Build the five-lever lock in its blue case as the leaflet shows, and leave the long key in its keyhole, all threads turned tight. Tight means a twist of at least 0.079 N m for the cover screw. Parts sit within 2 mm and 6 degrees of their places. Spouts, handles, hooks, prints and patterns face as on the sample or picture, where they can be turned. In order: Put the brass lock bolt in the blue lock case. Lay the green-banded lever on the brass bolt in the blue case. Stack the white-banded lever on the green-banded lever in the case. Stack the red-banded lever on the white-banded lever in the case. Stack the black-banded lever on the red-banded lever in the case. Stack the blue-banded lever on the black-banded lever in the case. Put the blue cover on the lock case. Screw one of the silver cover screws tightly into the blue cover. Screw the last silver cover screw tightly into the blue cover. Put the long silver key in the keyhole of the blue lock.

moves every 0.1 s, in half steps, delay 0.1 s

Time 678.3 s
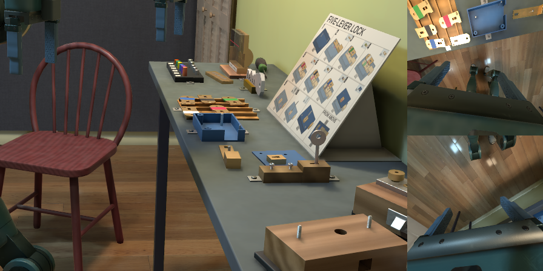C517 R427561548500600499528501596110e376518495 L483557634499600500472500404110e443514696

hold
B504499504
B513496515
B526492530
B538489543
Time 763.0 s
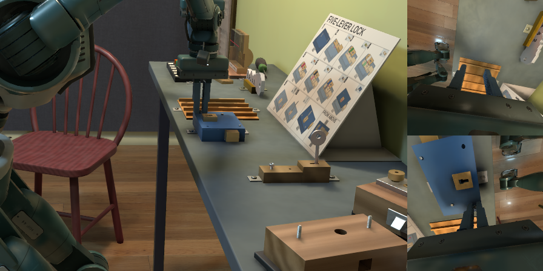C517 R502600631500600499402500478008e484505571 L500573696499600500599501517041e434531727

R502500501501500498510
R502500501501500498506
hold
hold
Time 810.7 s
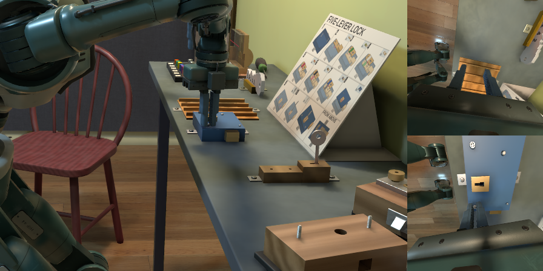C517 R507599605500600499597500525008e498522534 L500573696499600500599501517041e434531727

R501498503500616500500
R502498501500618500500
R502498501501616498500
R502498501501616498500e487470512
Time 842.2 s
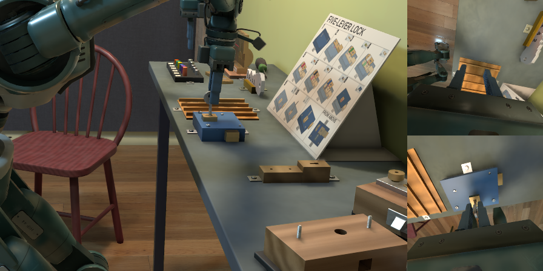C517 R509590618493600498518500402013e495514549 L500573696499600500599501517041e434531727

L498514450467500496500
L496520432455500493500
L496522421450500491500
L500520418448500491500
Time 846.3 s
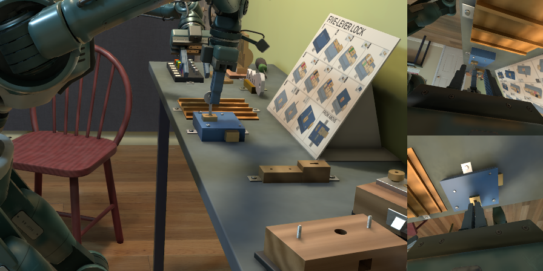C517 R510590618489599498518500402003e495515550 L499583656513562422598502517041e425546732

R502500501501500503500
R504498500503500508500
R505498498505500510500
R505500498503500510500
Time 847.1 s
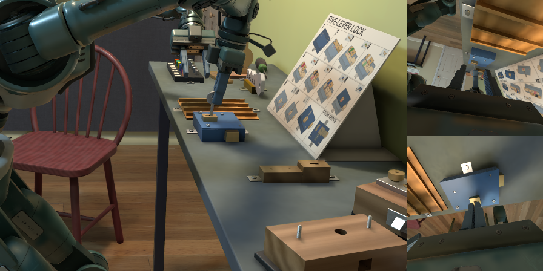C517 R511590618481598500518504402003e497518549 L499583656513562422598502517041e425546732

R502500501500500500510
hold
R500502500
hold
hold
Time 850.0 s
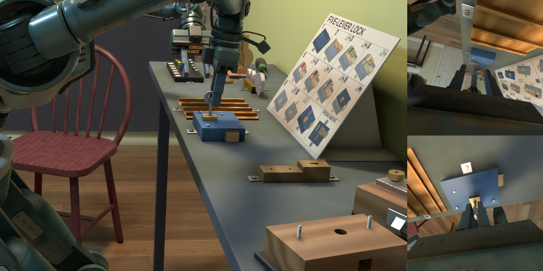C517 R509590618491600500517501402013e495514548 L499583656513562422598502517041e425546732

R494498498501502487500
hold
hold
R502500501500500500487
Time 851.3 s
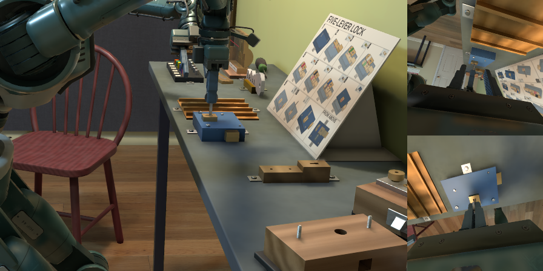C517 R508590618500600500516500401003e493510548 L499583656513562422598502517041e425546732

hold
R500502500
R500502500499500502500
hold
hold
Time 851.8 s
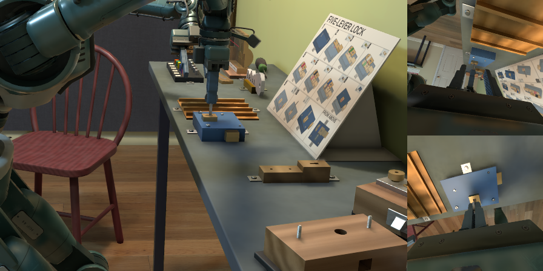C517 R508590618499600499516499401003e494511548 L499583656513562422598502517041e425546732

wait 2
R499498502
hold
R502500501
R500502500
R500502500
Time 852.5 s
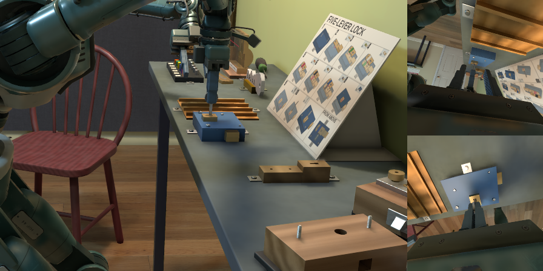C517 R508590618499600499516499401003e494511548 L499583656513562422598502517041e425546732

hold
hold
R500500500500500500510
hold
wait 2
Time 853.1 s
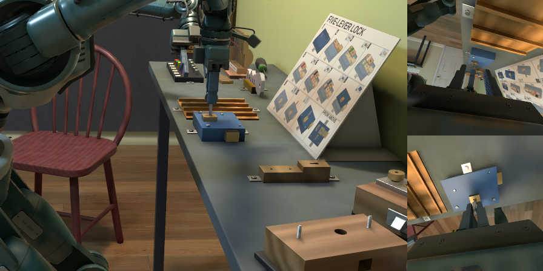C517 R508590618499600499516499401013e494511548 L499583656513562422598502517041e425546732

hold
hold
R500500500500500500487
hold
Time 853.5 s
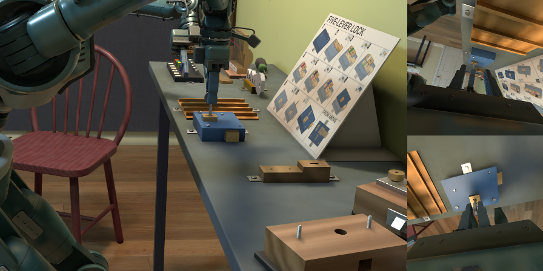C517 R508590618499600499516499401013e494511548 L499583656513562422598502517041e425546732

hold
hold
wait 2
R503500499501500503500
R504498500504500506500
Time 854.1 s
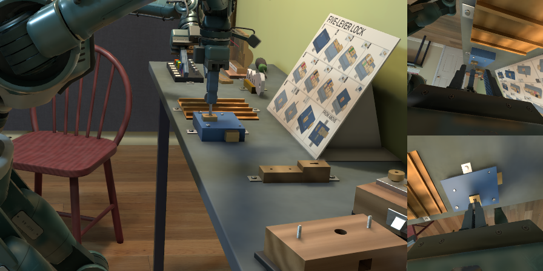C517 R508590618499600499516499401003e494511548 L499583656513562422598502517041e425546732

R505498498505500508500
R505498498505500508500
R504500500504500506500
R502502501501500503500
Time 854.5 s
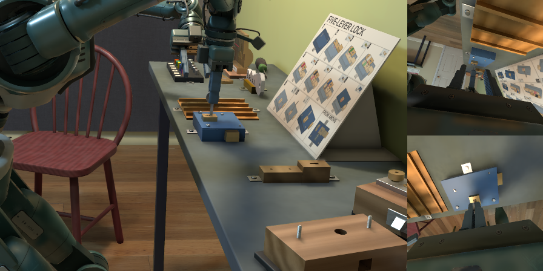C517 R509589617494600502516503401003e495513546 L499583656513562422598502517041e425546732

R502502501
hold
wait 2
R501500498
hold
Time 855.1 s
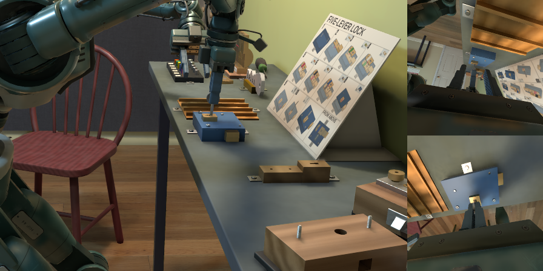C517 R509590617492600503516504401003e495514546 L499583656513562422598502517041e425546732

hold
hold
R503500499500500500510
hold
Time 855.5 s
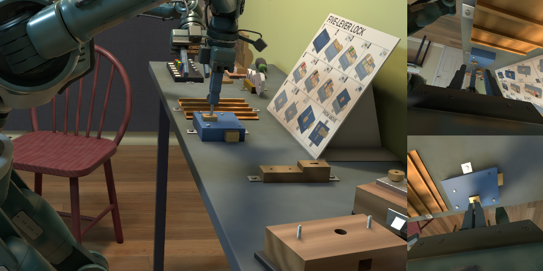C517 R509590617492600503516504401003e495514546 L499583656513562422598502517041e425546732

hold
hold
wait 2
R497486501500500500540
R497472501500500500540
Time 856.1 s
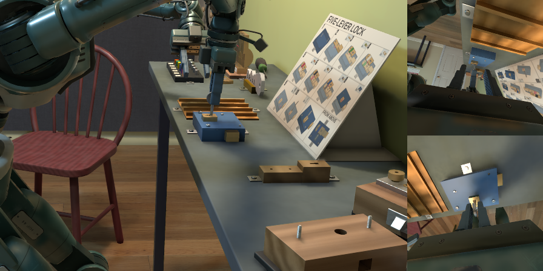C517 R509590617492600503516504401013e495514546 L499583656513562422598502517041e425546732

R500458500500500500540
R500448496500500500537e485474494
R495434481
R485424460 L500500500
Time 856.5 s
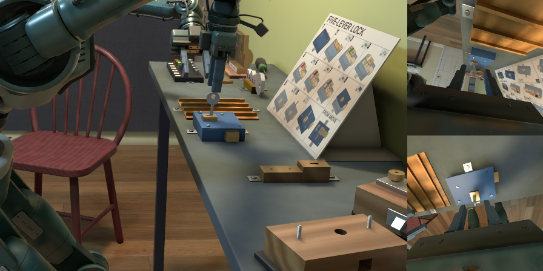C517 R509580616492600503516504401045e493510545 L499583656512562422598502517041e425546732

R476440429
R470464405
R468486395
R468496400
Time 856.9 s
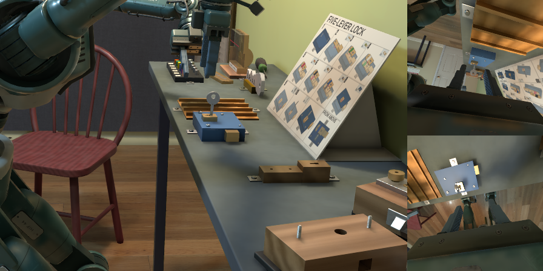C517 R504569600493600503516505401060e488504530 L499583656513562422598502517041e425546732

R477500422e473500427
R485502449
R492502477
R497502492
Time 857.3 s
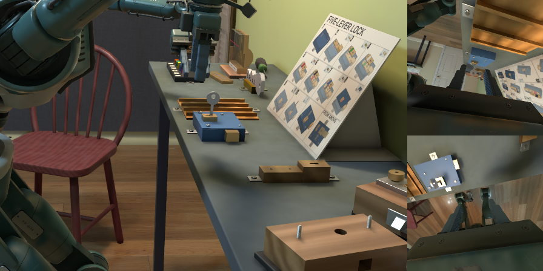C517 R499569586493600503516505401060e482504513 L499583656513562422598502517041e425546732

hold
hold
hold
hold
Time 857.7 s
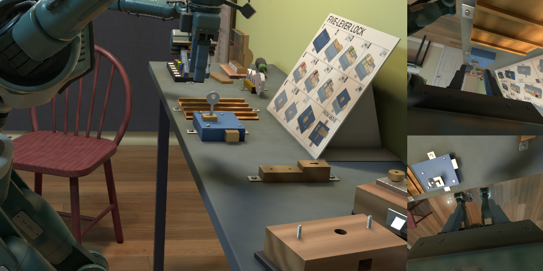C517 R499569585492600503516504401060e482504512 L499583656513562422598502517041e425546732

hold
hold
hold
hold
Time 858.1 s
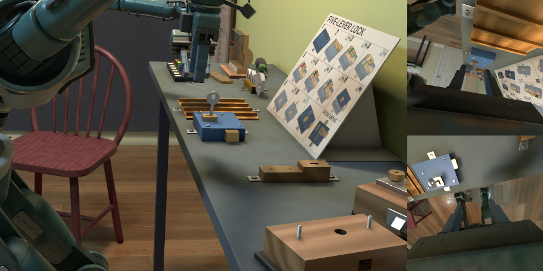C517 R499569585492600503516504401060e482504512 L499583656513562422598502517041e425546732

done
